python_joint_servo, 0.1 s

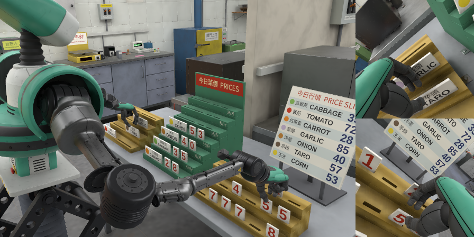R joints -9 66 8 94 65 -36 1, 503 -502 119, 21 0 -98, 98 -1 21, 19, tips 15 30 125, 24 64 125, 6 64 125, -10 40 66, -22 39 59. L joints 8 59 -16 114 31 -51 36, 514 317 119, 20 0 -98, -98 2 -20, 19, tips 15 -30 124, 24 -64 125, 6 -64 126, -10 -40 66, -21 -39 60. Torso joints 286. Base. Camera -191 -930 662, 59 73 -35, 77 -64 -3
right.servo_j([-0.161, 1.153, 0.144, 1.637, 1.141, -0.631, 0.023])
right.gripper.move(0.019)
right.move_thumb(0.015, 0.030, 0.125)
right.move_index(0.024, 0.064, 0.125)
right.move_middle(0.006, 0.064, 0.125)
right.move_ring(-0.010, 0.040, 0.066)
right.move_little(-0.022, 0.039, 0.059)
left.servo_j([0.142, 1.030, -0.277, 1.984, 0.536, -0.882, 0.629])
left.gripper.move(0.019)
left.move_thumb(0.015, -0.030, 0.124)
left.move_index(0.024, -0.064, 0.125)
left.move_middle(0.006, -0.064, 0.126)
left.move_ring(-0.010, -0.040, 0.066)
left.move_little(-0.021, -0.039, 0.060)
torso.move(0.286)
base.move(0.000, 0.000, 0.000)

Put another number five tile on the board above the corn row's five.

right.servo_j([-0.152, 1.142, 0.126, 1.627, 1.133, -0.621, 0.018])
right.move_middle(0.006, 0.063, 0.125)
right.move_little(-0.021, 0.039, 0.059)
left.servo_j([0.143, 1.029, -0.277, 1.983, 0.536, -0.883, 0.628])
